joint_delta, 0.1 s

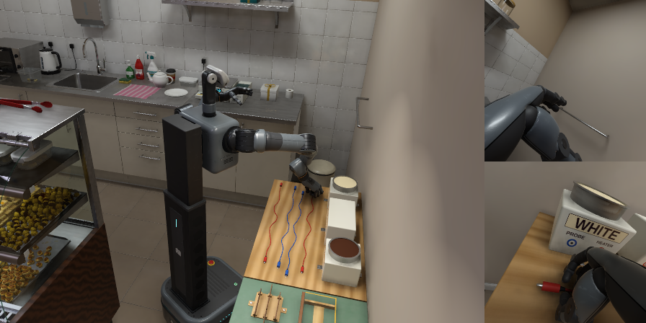R joints 74 49 -109 76 -127 62 -33, 587 -286 0, 23 9 -97, 25 -97 -4, 6, tips 17 30 108, 25 61 109, 6 44 75, -13 40 67. L joints 7 23 28 126 84 -61 29, 548 271 443, 30 -93 -22, -89 -19 -43, 96, tips 17 13 122, 29 -106 123, 6 -107 125, -18 -107 121. Torso joints 727. Base. Camera -1001 -1312 1254, 61 62 -49, 73 -68 3

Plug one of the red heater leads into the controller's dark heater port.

R496495500493499498500498t500501500i499498500m500500500r500500500 B500500500
